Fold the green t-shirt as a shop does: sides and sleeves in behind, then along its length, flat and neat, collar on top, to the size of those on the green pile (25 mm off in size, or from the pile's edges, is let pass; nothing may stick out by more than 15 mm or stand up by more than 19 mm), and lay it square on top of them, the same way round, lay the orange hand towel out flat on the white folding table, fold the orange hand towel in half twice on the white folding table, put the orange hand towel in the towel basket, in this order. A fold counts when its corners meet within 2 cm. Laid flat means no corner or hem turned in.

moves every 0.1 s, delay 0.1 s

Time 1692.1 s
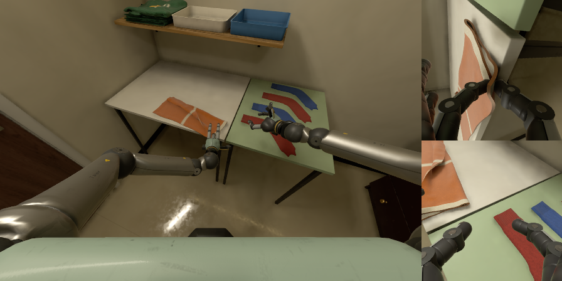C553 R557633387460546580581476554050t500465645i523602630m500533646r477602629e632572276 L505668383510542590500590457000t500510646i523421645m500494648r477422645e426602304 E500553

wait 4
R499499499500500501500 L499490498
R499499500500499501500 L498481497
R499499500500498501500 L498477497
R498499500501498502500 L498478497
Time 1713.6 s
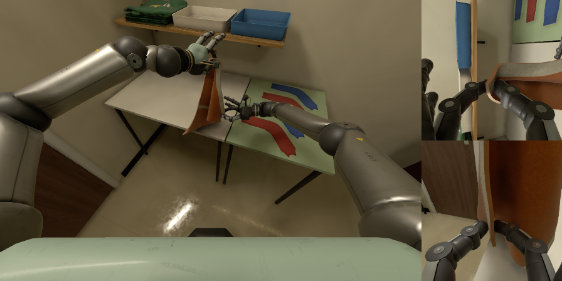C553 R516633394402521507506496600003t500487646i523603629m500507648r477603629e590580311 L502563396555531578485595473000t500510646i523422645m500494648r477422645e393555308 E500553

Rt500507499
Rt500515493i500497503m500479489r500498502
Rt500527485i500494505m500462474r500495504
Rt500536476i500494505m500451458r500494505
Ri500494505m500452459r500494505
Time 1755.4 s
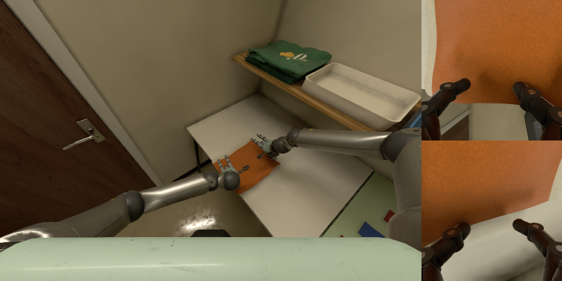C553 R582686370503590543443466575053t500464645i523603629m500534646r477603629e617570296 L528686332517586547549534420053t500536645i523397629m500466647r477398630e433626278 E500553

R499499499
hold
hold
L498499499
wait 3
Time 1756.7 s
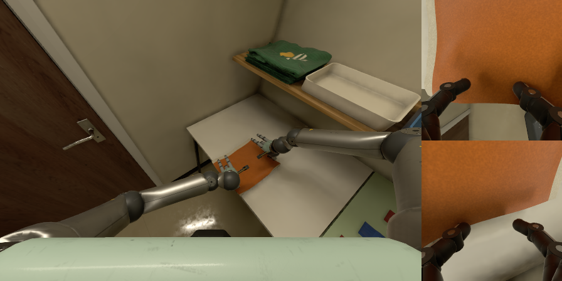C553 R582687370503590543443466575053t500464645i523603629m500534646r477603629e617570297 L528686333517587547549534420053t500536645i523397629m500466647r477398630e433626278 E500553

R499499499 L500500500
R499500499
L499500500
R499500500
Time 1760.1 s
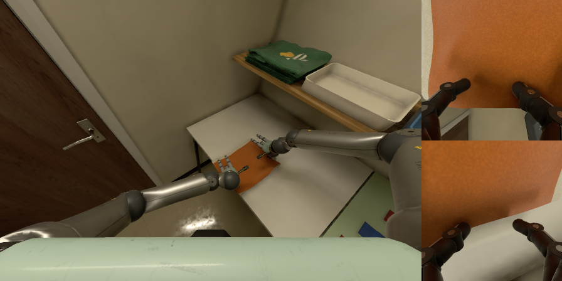C553 R582688371503590543443466575052t500464645i523603629m500534646r477603629e616571297 L529689334517587547549534420051t500534645i523397629m500466647r477398630e434626278 E500553

R502500496 L502500496t500502500
R502500496 L502500496
R502500496 L502501496
R502499496 L502501496t500503500
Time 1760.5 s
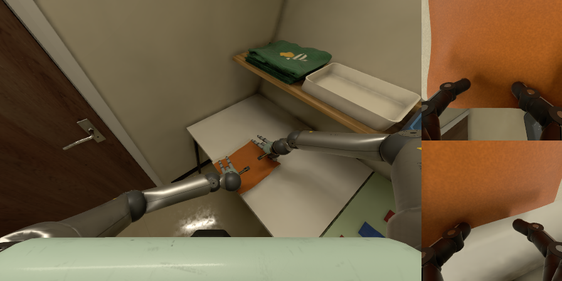C553 R583689370503590543443466575052t500464645i523603629m500534646r477603629e617571296 L530689332517587547549534419051t500534645i523397629m500466647r477398630e434626278 E500553

R502499496 L502500496t500504500
R502500496 L501501496
R501500496 L501501496t500505501
R501500496 L501501497
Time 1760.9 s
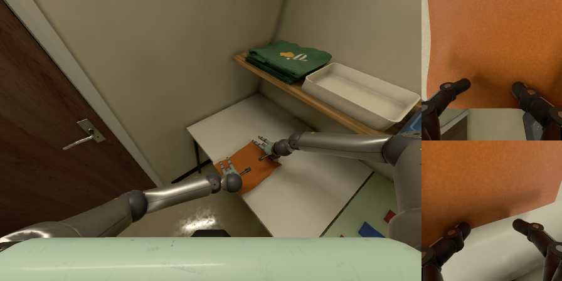C553 R584689368503590543443466575052t500464645i523603629m500534646r477603629e618571295 L531689331517587547549534420051t500534644i523397629m500466647r477398630e435626279 E500553

L501501497t500505501
Lt500505501
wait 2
R499499499 L498501499t500506501
R498499498 L497501498
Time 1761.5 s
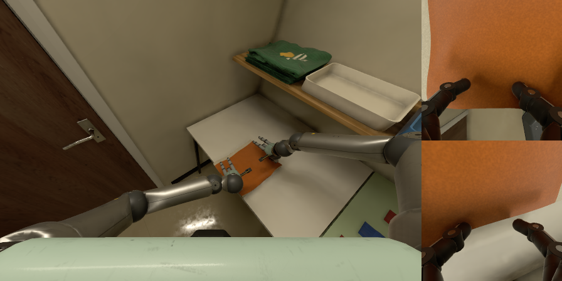C553 R584689368503590543443466575052t500465645i523603629m500534646r477603629e618571295 L532689331517587547549534419051t500535644i523397629m500466647r477398630e435626278 E500553

R497500497 L496502497
R496500497 L496502497
R496499498 L495502497
R496499498 L494503497
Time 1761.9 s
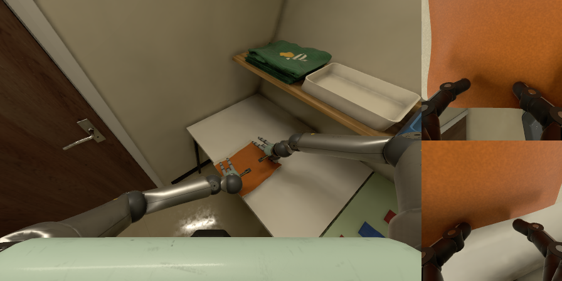C553 R583689367503590543443466575052t500465645i523603629m500534646r477603629e618571295 L531689330518586547549534420052t500536645i523397629m500466647r477398630e434626278 E500553

R496500497 L494503497t500505501
R496500497 L495503497
R496500497 L495503497
R496500498t500499501 L494503497
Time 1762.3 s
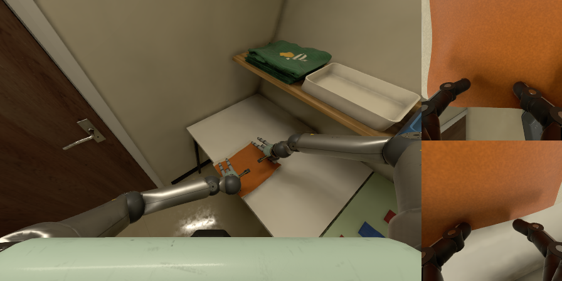C553 R582690366503590543443466575052t500465645i523603629m500534646r477603629e618572295 L530689329518586547549534420053t500536645i523397629m500466647r477398630e433626278 E500553

R497500498
Rt500498501 L496503498
Lt500504501
hold
Rt500498500
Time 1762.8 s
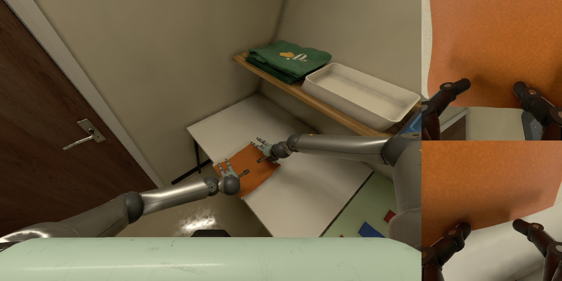C553 R581690366503590543443466575052t500465645i523603629m500534646r477603629e618572295 L529689329518586547549533420053t500536645i523397629m500466647r477398630e432626278 E500553

R498497500 L496500500
R497491501 L495494501
R497485502 L494488501
R497481503 L494483501t500501500
R496479502t500501500 L494480502t500498499
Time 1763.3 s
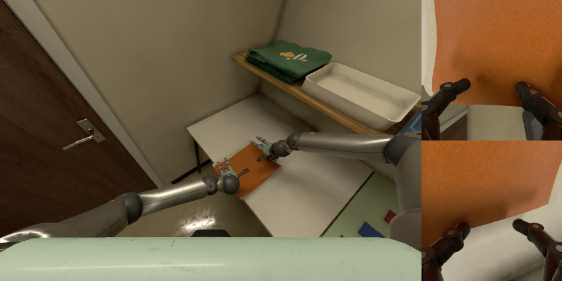C553 R580686366503590543443466575053t500463645i523603629m500534646r477603629e619569294 L527685329517587547549534419056t500539646i523397629m500466647r477398630e431627276 E500553

R495478503 L495479502t500497499
R495480503 L495480502t500497499
R496480503e499488504 L495481502
R496482502e499488504 L495482502
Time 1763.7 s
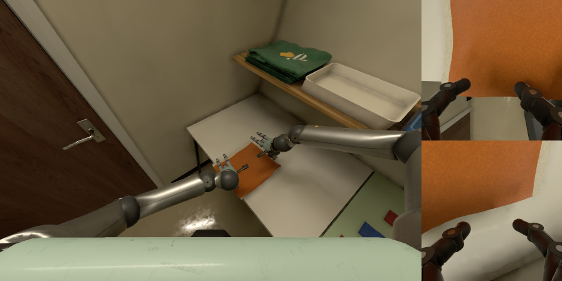C553 R579678368503590544443466575052t500464645i523603629m500534646r477603629e620567294 L526678330517587547549534419054t500537645i523397629m500466647r477398630e430628274 E500553

R495483503e499492503 L495483501
R496487501 L496488500
hold
R500498499 L499498500
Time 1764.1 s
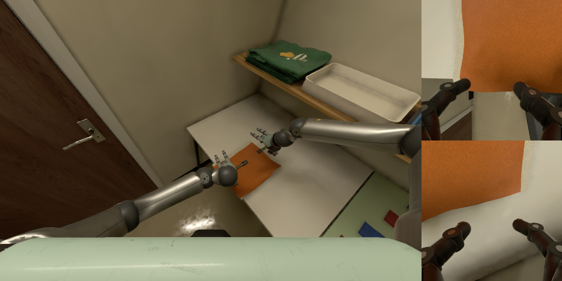C553 R578671369503590543443466575052t500464645i523603629m500534646r477603629e621562295 L524671331517587547548534419053t500536645i523397629m500466647r477398630e431629271 E500553

hold
hold
hold
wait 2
R498499500
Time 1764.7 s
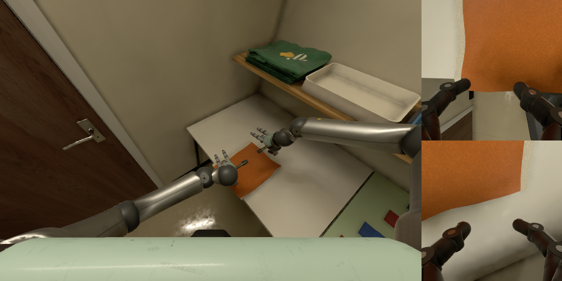C553 R578671369503590543443466575052t500464645i523603629m500534646r477603629e621562295 L524671331517587547549534420053t500536645i523397629m500466647r477398630e431629271 E500553

hold
hold
hold
L495500499502504500500t500497500m500503500
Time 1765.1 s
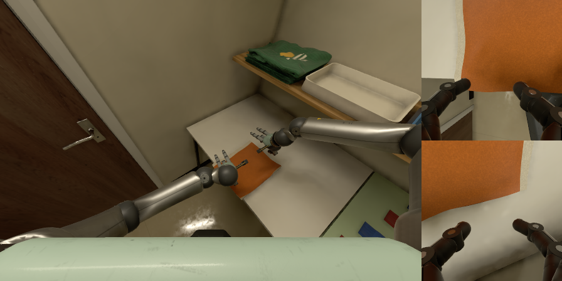C553 R577671370503590543443466575052t500464645i523603629m500534646r477603629e620563295 L524671331517587547549534420053t500536645i523397629m500466647r477398630e431629271 E500553

L490500499504508500500m500505500r500499499
L487500500505509500500t500486497i500504504m500522495r500501501
R499498499 L488500501505509500500t500498500i500499500m500502500r500499499e475488512
L488500501506510500500t500494500i500501500m500507499r500499499e475486513
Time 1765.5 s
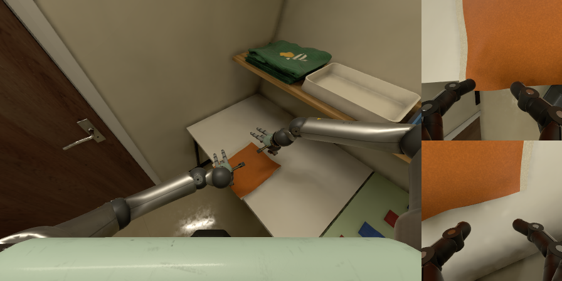C553 R577671370503590543443466575052t500464645i523603629m500534646r477603629e620563295 L520671332523583550538540417032t500529644i523399630m500479644r477399631e421626274 E500553

L488500501506510500500t500503501i500499499m500491502e474486512
L488501501505510499500i500498498r500498498e474485511
L487501502505511499500i500497498e475483511
L487501502506511500500i500496497e475483509
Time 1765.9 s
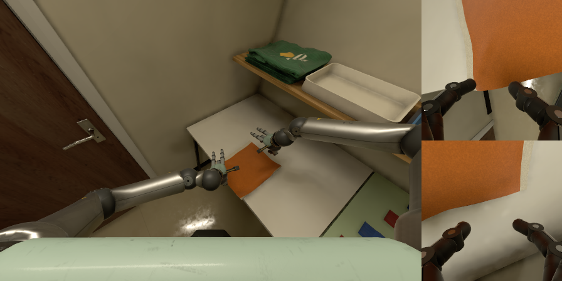C553 R578671369503590543443466575052t500464645i523603629m500534646r477603629e620563295 L515672333530579553527546416041t500531645i523400631m500472646r477399631e412621278 E500553

L487501501506511500500i500498498e476483507
L487501502506512499500
L487501503507512499500
L487502503507512499500i500498498
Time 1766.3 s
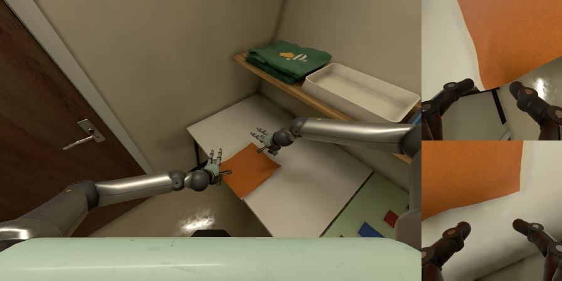C553 R578671369503590543443466575052t500464645i523603629m500534646r477603629e620563295 L510672334541573554510556417044t500531645i523399631m500470646r477399631e400612282 E500553

L487502503507513500500
L487502504507513500500
L488503504507513499500
L488503505508513499500e486488501
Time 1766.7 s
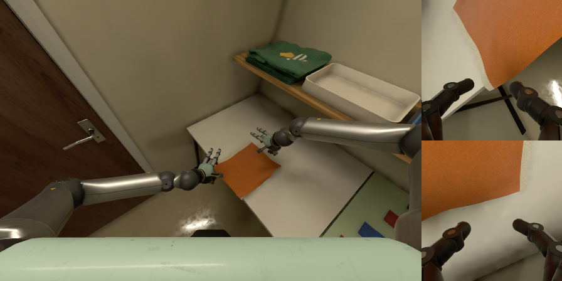C553 R578671369503590543443466575052t500464645i523603629m500534646r477603629e621563295 L505674336552567553495564423044t500531645i523399631m500470646r477399631e392607281 E500553

L489502506508513499500
L490502506507514500500
L490503507507514500500
L491504507507513499500
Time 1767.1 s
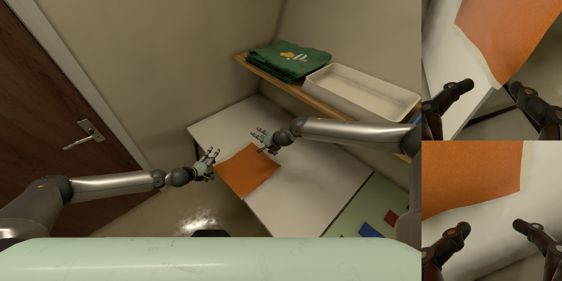C553 R578671369503590543443466575052t500464645i523603629m500534646r477603629e621563295 L502674339561562549482572433044t500531645i523399631m500470646r477399631e388603281 E500553

L491505507508513499500
L492505507508513500500
L492505507507513500500
L493506507506513500500
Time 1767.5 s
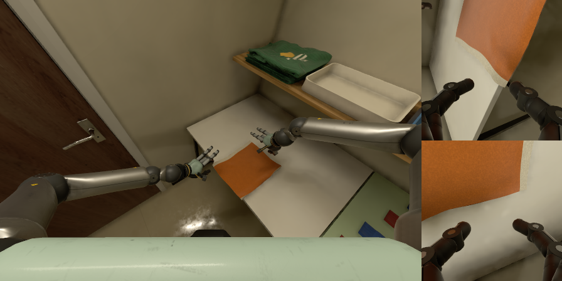C553 R578671369503590543443466575052t500464645i523603629m500534646r477603629e621562295 L498676342570556543470579446044t500531645i523399631m500470646r477399631e386600282 E500553

L493507507507512500500
L493507507507512499500
L493507506506511499500
L494507507506511500500
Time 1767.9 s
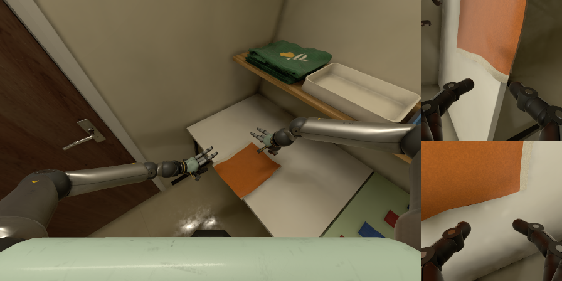C553 R578671369503590543443466575052t500464645i523603629m500534646r477603629e621562295 L495680345579551534461584463044t500531645i523399631m500470646r477399631e387599284 E500553

L494507506506511500500
L494507506505510500500e509497512
L495507506505510500500
L495506507506509500500
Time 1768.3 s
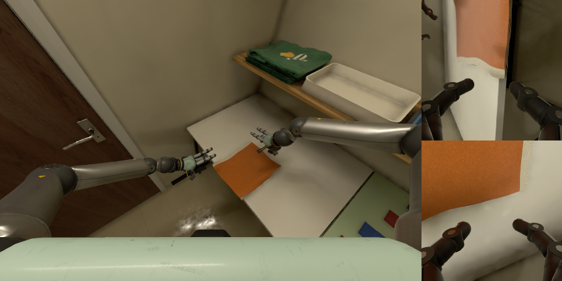C553 R578671369503590543443466575052t500464645i523603629m500534646r477603629e621562295 L493683348583549527457587475044t500531645i523399631m500470646r477399631e389598287 E500553

L494507505505509500500
L495507506505509500500
L496507505505509500500
L498504502
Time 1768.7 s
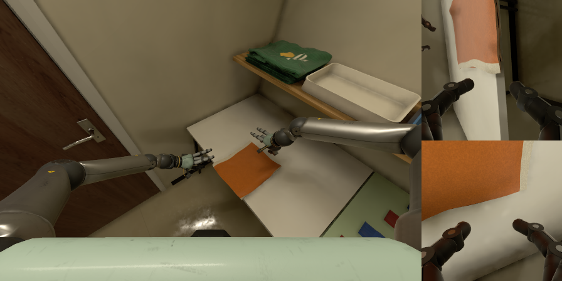C553 R578671369503590543443466575052t500464645i523603629m500534646r477603629e621562295 L491687351586547518454588490044t500531645i523399631m500470646r477399631e395598292 E500553

hold
hold
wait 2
L500500500
L502502499
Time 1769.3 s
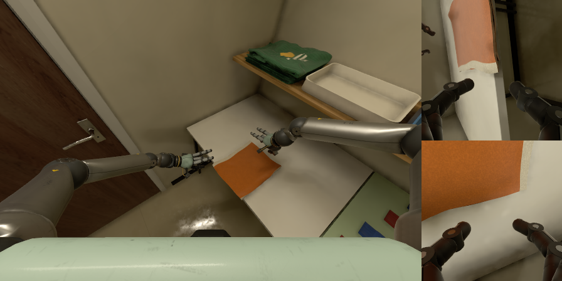C553 R578671369503590543443466575052t500464645i523603629m500534646r477603629e621562295 L491687351587547517454588491044t500531645i523399631m500470646r477399631e395598292 E500553

L503504499
L503504499
L503504499
L503504499
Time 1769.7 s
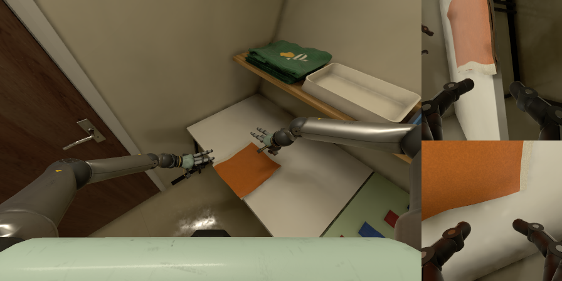C553 R578671369503590543443466575052t500464645i523603629m500534646r477603629e621562295 L492689351587547517454588491044t500531645i523399631m500470646r477399631e397600293 E500553

L503504499501500499500
L503504499
L503503499
L504502500
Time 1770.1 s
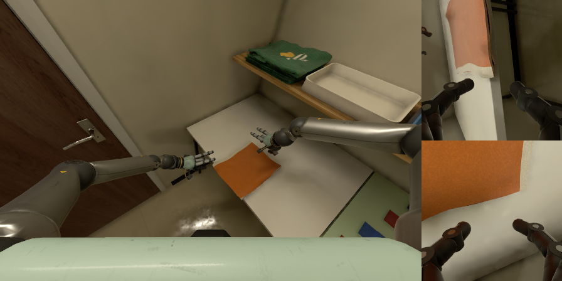C553 R578671369503590543443466575052t500464645i523603629m500534646r477603629e621562295 L494691351587546517455589491044t500531645i523399631m500470646r477399631e399601292 E500553

L504503500
L504503500
L505502499
L505501499
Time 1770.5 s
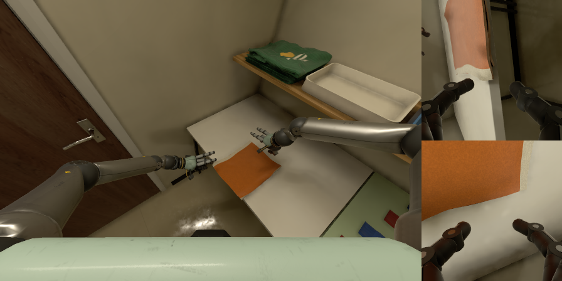C553 R578671369503590543443466575052t500464645i523603629m500534646r477603629e621562295 L495693351587546517455589491044t500531645i523399631m500470646r477399631e401602293 E500553

L504501500
L504501500500500499500
L505501499
L506500499
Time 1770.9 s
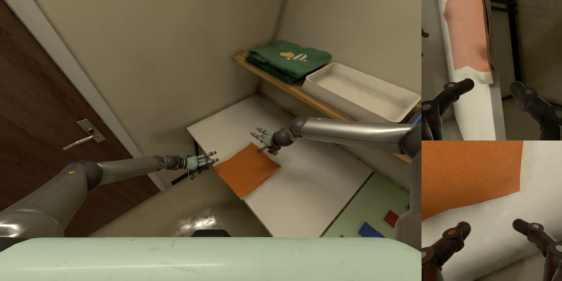C553 R578671369503590543443466575052t500464645i523603629m500534646r477603629e621562295 L498694352587545517455589491044t500531645i523399631m500470646r477399631e403604293 E500553

L505500500
L505500501
L505500500
L506499500
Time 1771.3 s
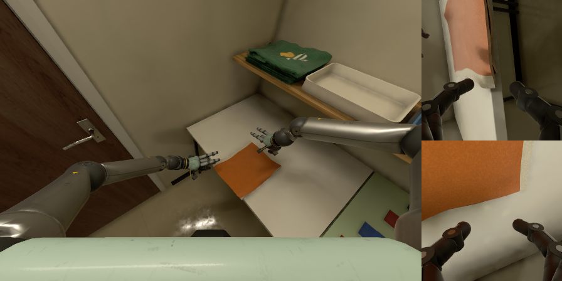C553 R578671369503590543443466575052t500464645i523603629m500534646r477603629e621562295 L500694352587545517456589491044t500531645i523399631m500470646r477399631e405604294 E500553

L505499500
L505499500
L505499501
L505499501
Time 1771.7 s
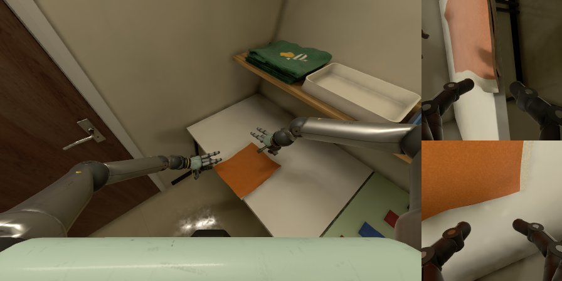C553 R578671369503590543443466575052t500464645i523603629m500534646r477603629e621562295 L503694352587545517456589491044t500531645i523399631m500470646r477399631e407605294 E500553

L505499500
L505499500
L505500500
L504499501
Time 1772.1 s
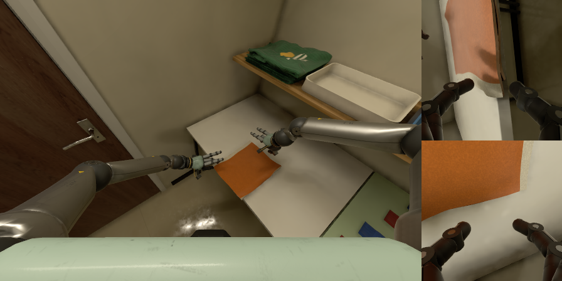C553 R578671369503590543443466575052t500464645i523603629m500534646r477603629e621562295 L505694353587545517456589491044t500531645i523399631m500470646r477399631e408606295 E500553

L502499500
hold
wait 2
Lt500497500i500498498m500503500r500498498
L498499498t500496500m500505500
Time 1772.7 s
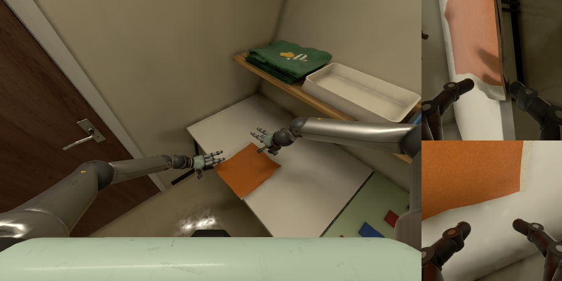C553 R578671369503590543443466575052t500464645i523603629m500534646r477603629e621562295 L506694353587545517455589491043t500531645i523399631m500470646r477399631e410606295 E500553

Lt500496500
L498499499t500496500m500505500
L498499499t500496500m500505500
Lt500496500
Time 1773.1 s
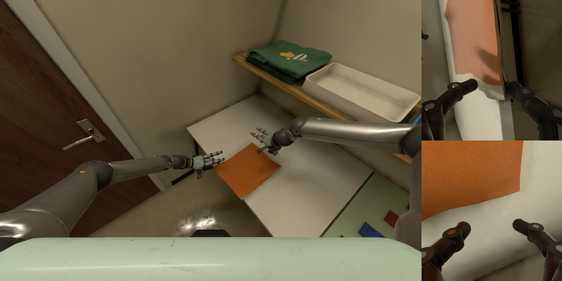C553 R578671369503590543443466575052t500464645i523603629m500534646r477603629e621562295 L505694353587545517455589491033t500527645i523400631m500476646r477400631e409606295 E500553

L498498498t500496500m500505500
Lt500496500m500504500
L498499499t500496500m500504500
L498499499t500496500m500505500
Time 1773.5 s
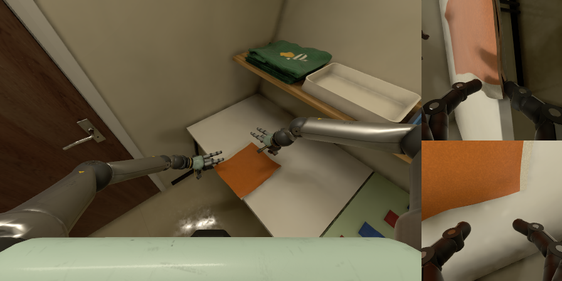C553 R578671369503590543443466575052t500464645i523603629m500534646r477603629e621562295 L505694353587545517456589491024t500522645i523400631m500481646r477400631e408606294 E500553

L498499499t500496500
L498499499t500496500m500505500
Lt500496500m500505500
Lt500496500m500505500
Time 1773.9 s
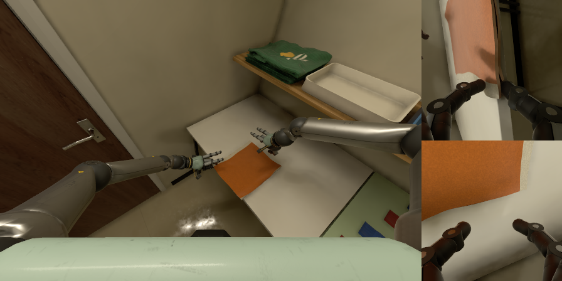C553 R578671369503590543443466575052t500464645i523603629m500534646r477603629e621562295 L504694353587545517455589491016t500519645i523400631m500485646r477400631e408605294 E500553

Lt500496500m500505500
Lt500496500m500505500
Lt500496500m500505500
Lt500496500m500505500
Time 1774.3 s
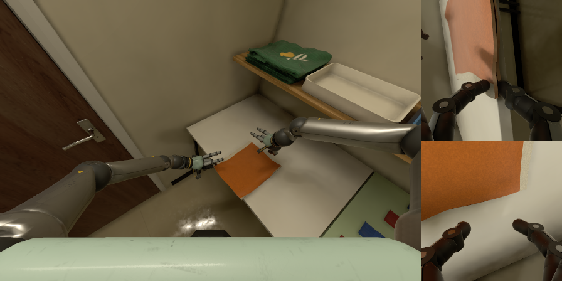C553 R578671369503590543443466575052t500464645i523603629m500534646r477603629e621562295 L504694353587545517456589491006t500515645i523400631m500491647r477400631e408605294 E500553

Lt500496500m500505500
Lt500496500m500506499
Lt500495500m500507499
Lt500494500
Lt500493497i500498498m500511495r500498498
Lt500479490i500501500m500530482r500501500
Lt500468480i500504503m500545465r500504503
